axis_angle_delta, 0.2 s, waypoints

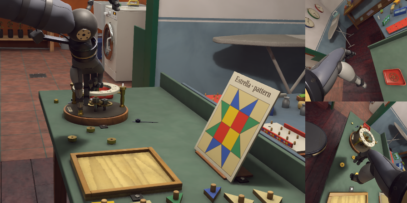R 319 -502 914, -2 -9 -100, 53 84 -9, 38, tips 15 20 124, 24 74 125, 6 73 125, -10 40 66, -21 39 60. L 630 -25 1110, 0 0 -100, -100 0 0, 96, tips 15 12 123, 21 -106 124, 4 -106 125, -13 -107 122, -28 -104 102. Base. Camera -137 -1465 1230, 55 79 -28, 83 -56 5

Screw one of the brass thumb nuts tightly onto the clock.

right position: -0.6 0.5 -1.1; rotation: 0.91 -0.10 0.39 1.4; gripper: 3.8; thumb: 0.0 0.0 0.0; index: 0.0 0.0 0.0; middle: 0.0 0.0 0.0; ring: 0.0 0.0 0.0; little: 0.0 0.1 0.0
left position: 0.0 0.0 0.0
base: 0.0 0.0 0.0
